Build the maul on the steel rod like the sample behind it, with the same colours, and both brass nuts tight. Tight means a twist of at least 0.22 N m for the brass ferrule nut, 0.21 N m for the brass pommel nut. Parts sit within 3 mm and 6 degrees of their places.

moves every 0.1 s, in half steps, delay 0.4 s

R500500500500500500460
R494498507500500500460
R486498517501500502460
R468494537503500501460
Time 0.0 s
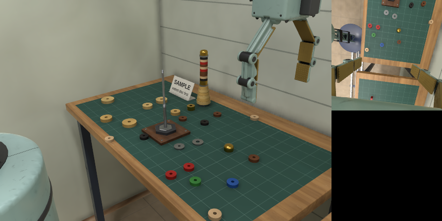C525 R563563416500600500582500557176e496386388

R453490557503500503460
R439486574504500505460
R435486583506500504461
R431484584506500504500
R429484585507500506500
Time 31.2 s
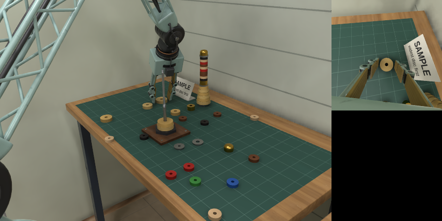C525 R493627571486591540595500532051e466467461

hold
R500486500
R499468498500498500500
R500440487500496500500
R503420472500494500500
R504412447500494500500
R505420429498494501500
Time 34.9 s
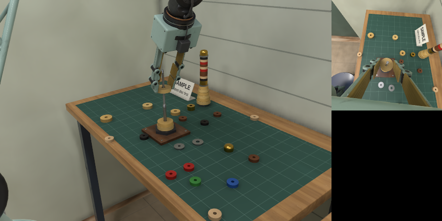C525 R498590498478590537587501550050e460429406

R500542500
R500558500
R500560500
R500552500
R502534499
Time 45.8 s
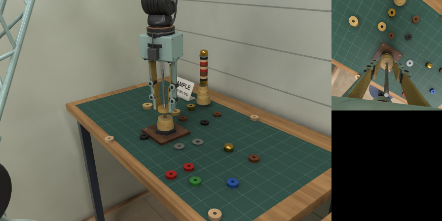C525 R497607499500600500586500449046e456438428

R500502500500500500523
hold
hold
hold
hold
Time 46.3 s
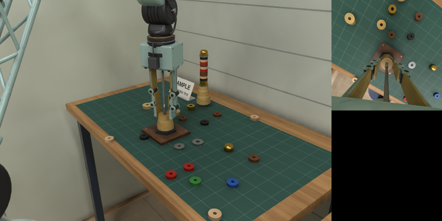C525 R497612499500600500586500449046e457440430

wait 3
R505496511
R514492526
R527488549
R533484568
R522486582
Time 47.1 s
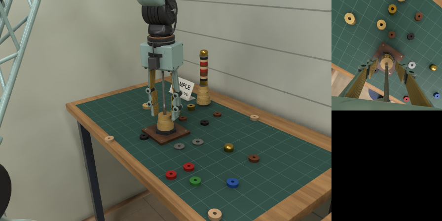C525 R498611500500600500586500449070e457440431

R501494588502498499500
R471502590502496499500
R450510589
R440514589504498498500
R439514587504496498500
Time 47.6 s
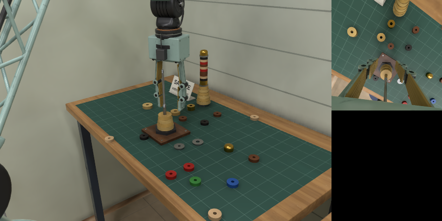C525 R503608518499600499587500450070e460447440

R438514586
R440516585503496501500
R445526578
R454534567504496500500
R471536542
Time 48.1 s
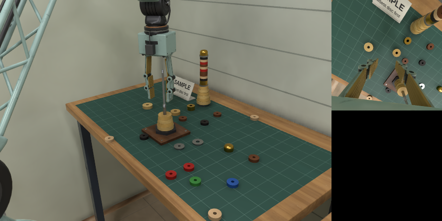C525 R489611540500600498588499452070e452456456

R488528517
R498516505
R498504501503500503500
hold
hold
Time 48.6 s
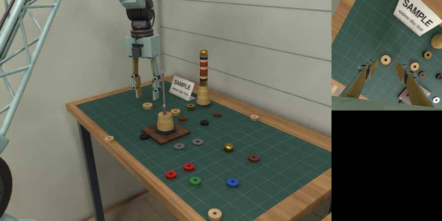C525 R477618557501600498589498455070e448465467

R500512500
R502522499
R502532499
R500532500
R500526500
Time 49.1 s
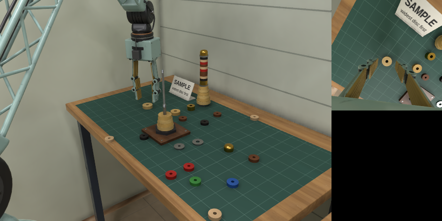C525 R477620557500600500589500455070e448466467

R500514500
R500504500
hold
R500500500
R500500500500500500461
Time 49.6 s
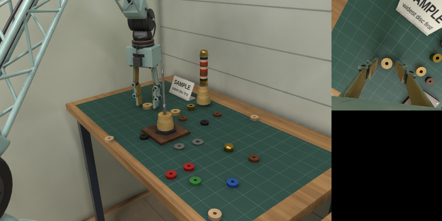C525 R477627557500600500589500455070e449469470

hold
hold
hold
hold
hold
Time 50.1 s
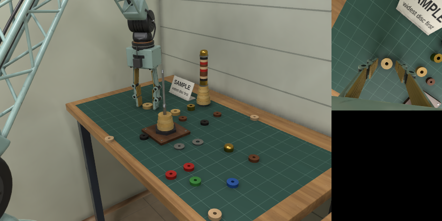C525 R477627557500600500589500455057e449469470

hold
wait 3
R500488500
R502470499
R503444492
R507426481500502500500
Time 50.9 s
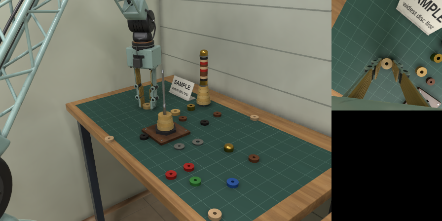C525 R477627557500600500589500455042e449469470

R512416464
R518416448498502501500
R520420438
R521422435
R523422435496502500500
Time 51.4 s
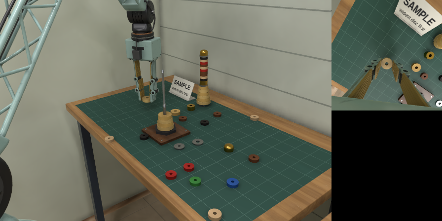C525 R478614555500600501589500454042e448459461

R523422435
R521424435496502500500
R523422435496502500500
R523422435496502500500
R523424435496502502500
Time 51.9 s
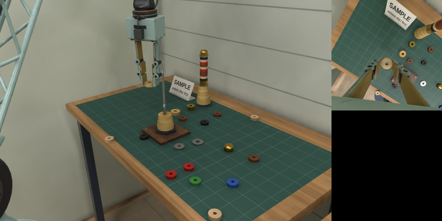C525 R484592537500600502588501453042e447443441

R526436427
R528448417496502500500
R528468417
R527486419496502500500
R522500442
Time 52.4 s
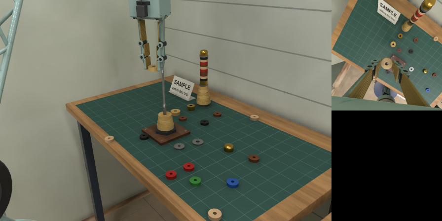C525 R490571519500600502587501451042e445431421

R514504463
R506504484
hold
hold
hold
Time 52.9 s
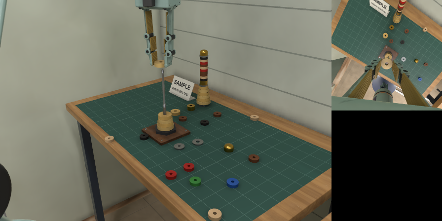C525 R497565500499600502587501450042e444426408

hold
R500510500
R500520500
R500534500
R500548500
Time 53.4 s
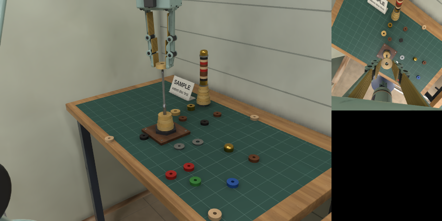C525 R497565499500600500587500450042e444426408

R500570500
R500588500
R500592500
R500586500
R499566498
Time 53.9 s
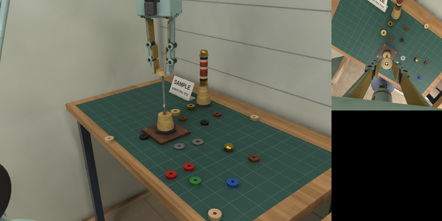C525 R497575499500600500587500450042e447429413

R499544498
R499530498
R500532500
R500540500
R500544500
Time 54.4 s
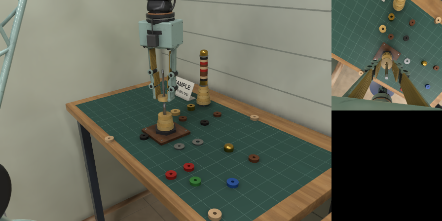C525 R497597498500600499587500450042e453434423

R500534500
R500518500
R500506500
R500502500500502500524
hold
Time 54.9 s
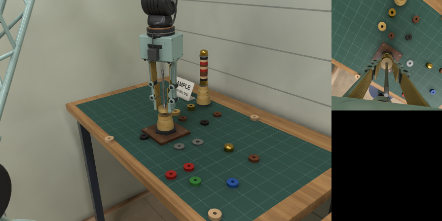C525 R497608499500600500587500450042e456438428

hold
hold
hold
hold
hold
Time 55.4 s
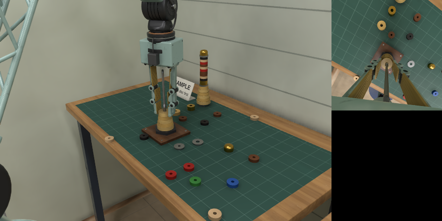C525 R497609499500600500586500449049e456438429

hold
R505496511
R513492525
R528488547
R536486565500498500500
R536494583
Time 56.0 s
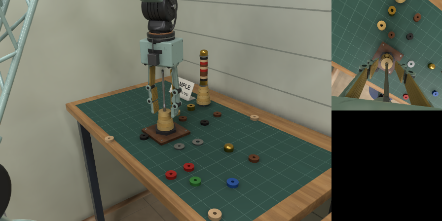C525 R498608500500600500586500449066e456439429

R530504594502496499497
R519522599502492499500
R508536595502490499500
R503548582504490498500
R499552564505490498500
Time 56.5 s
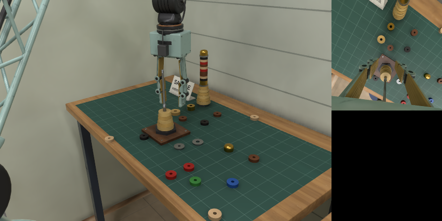C525 R506606518499600499587500451066e461447439

R500544539505494498500
R501532517504496498500
R500516504
hold
R499500498
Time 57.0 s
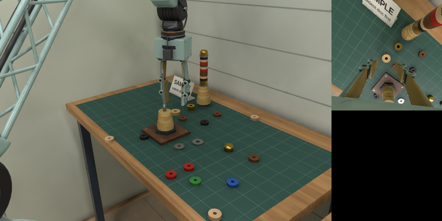C525 R507617538500600498591499458063e465461456

hold
hold
hold
R500510500
R500522500
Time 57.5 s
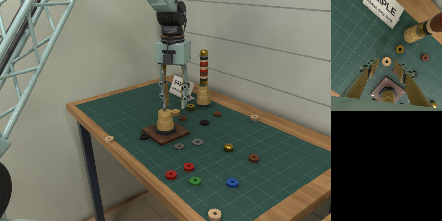C525 R507619538500600500591500459063e465462456

R500532500
R500534500
R500526500
R500514500
hold
R501502502
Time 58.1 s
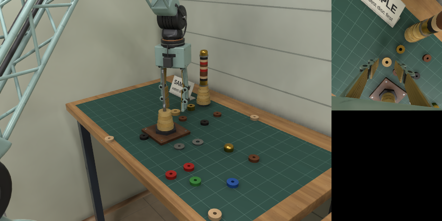C525 R507624538500600499591500459063e466465459

hold
R500500500500500500463
hold
hold
hold
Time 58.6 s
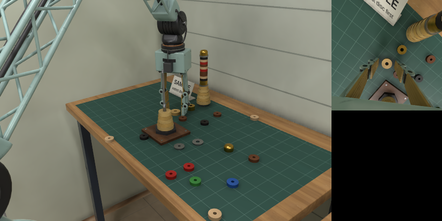C525 R507628538500600500591500459063e466465459

hold
hold
hold
hold
R500488500
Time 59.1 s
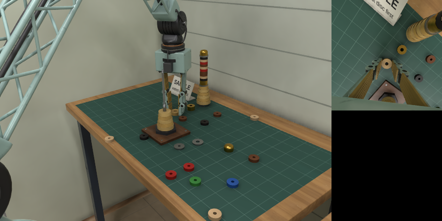C525 R507627538500600500591500459038e466465459

R500472500500502500500
R500444496
R499424487500502500500
R494410477500504500500
R491408467498504501500
R490408458498504501500
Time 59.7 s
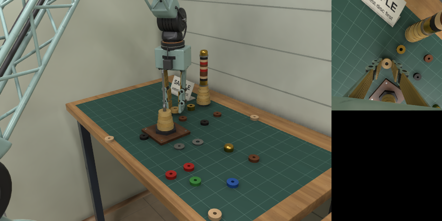C525 R507619538500600500591500458037e465462457

R489408457
R489408457497504503500
R489408457
R489410457496504502500
R488410455
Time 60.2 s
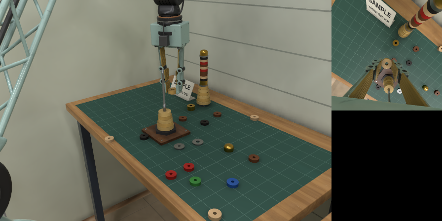C525 R504593528501600502589500455037e458446440

R486418445496504502500
R483432433496504502500
R481456425496504502500
R482480422496504502500
R486496440
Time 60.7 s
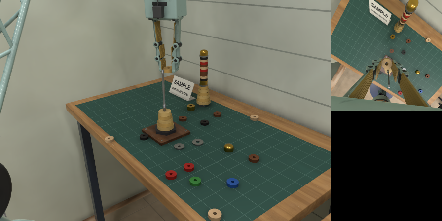C525 R501571516501600502588500452037e450433422

R490504463
R495506485
hold
hold
hold
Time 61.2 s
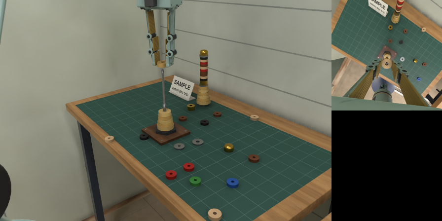C525 R497565499500600502587501450037e444426408

hold
R500508500
R502518499
R502530499
R500542500
R498562501
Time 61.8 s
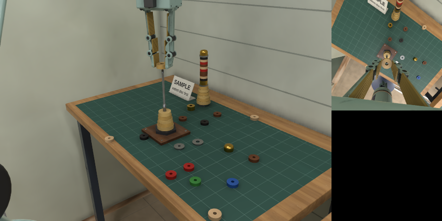C525 R497566499500600500587500450037e445426409

R500580500
R500588500
R500584500
R500570500
R499552498
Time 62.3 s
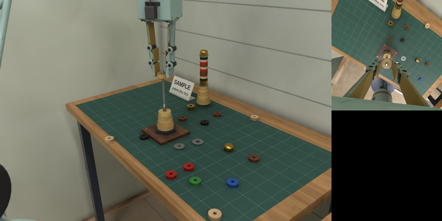C525 R497578499500600500587500450037e448429415

R499534498
R500524500
R500528500
R500534500
R500526500
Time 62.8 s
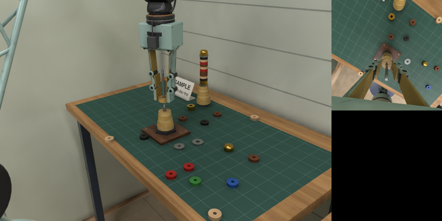C525 R497598499500600500587500450037e453435423

R500514500
R500506500
R500502500500502500524
hold
hold
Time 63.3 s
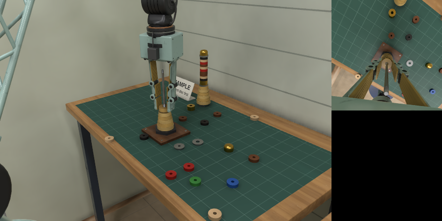C525 R497605499500600500587500450037e455437427

hold
hold
hold
hold
hold
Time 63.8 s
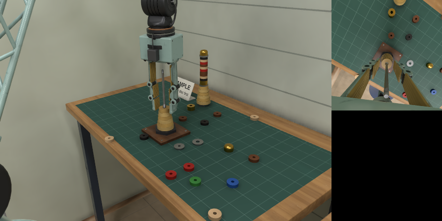C525 R497605499500600500586500449062e455437427

R493498490
R487494475
R475486454
R467482438
R481482438
R506488451
R542494467
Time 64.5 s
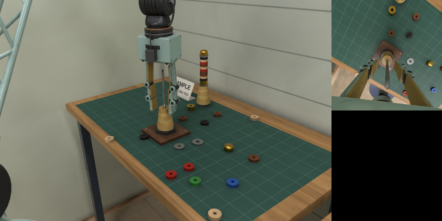C525 R493603491500600500586500449062e453434422

R572498480496502502500
R596506489
R601512491497502499500
R595526492
R581544494498504496500
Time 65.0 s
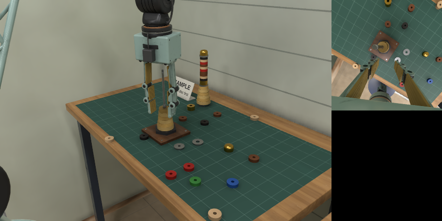C525 R500601482500600501586501449062e454431414

R557564496
R531574497500502496500
R513560500
R504538500
R499518498
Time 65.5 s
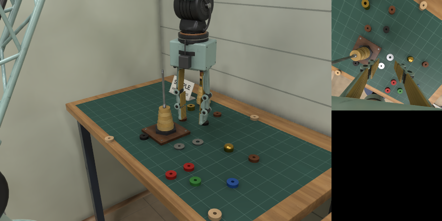C525 R523610479498600499585501447062e471439420

hold
hold
hold
R498510501
R500522500
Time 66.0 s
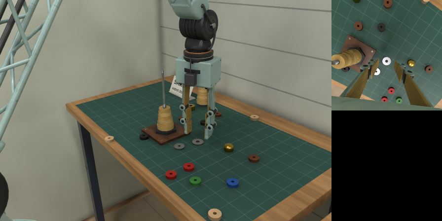C525 R524620479500600500585500447062e475444424

R501532502
R500532500
R500526500
R500516500
hold
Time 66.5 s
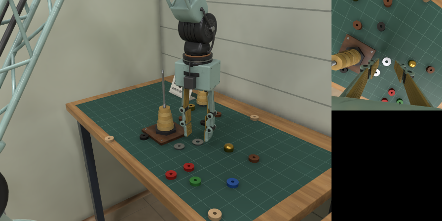C525 R524624479500600500584500446062e477445426

hold
hold
R500500500500500500463
hold
hold
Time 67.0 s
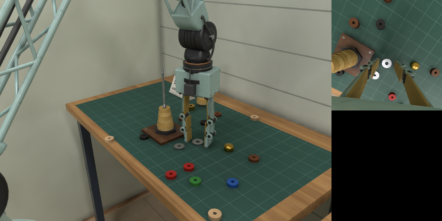C525 R524628479500600500584500447062e479447428

hold
hold
hold
hold
hold
R500486500
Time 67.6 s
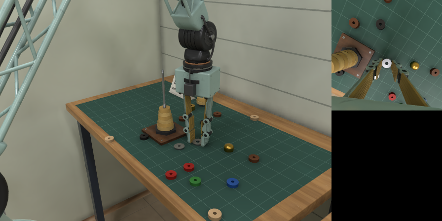C525 R524628479500600500585500447036e479447428

R498466501
R495436502
R492414506
R482398513
R476394520499498503500
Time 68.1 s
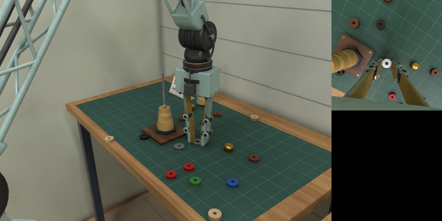C525 R524626479500600500584500447036e477445426

R471394522
R471396522499498503500
R471396522
R469396523499498503500
R462400526499498503500
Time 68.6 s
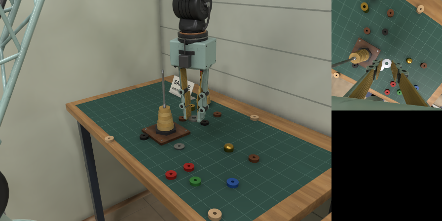C525 R520600482501600500585500447036e463434415

R454412534
R441438545498498501500
R435468550
R444490541499498503500
R464502527
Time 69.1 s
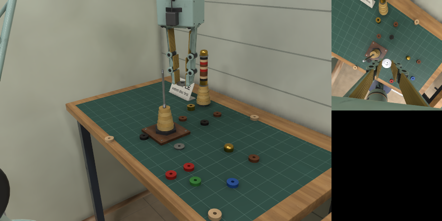C525 R510572489501600500586500448036e450426406

R484504514
R495504504
hold
R500500500
R500500500
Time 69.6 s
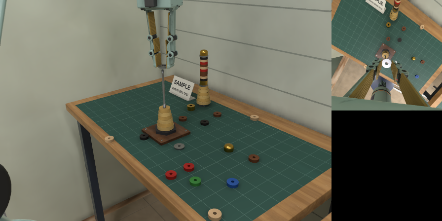C525 R497566499501600499586499449036e444426409

R500508500
R501518502
R501532502
R500548500
R497570499
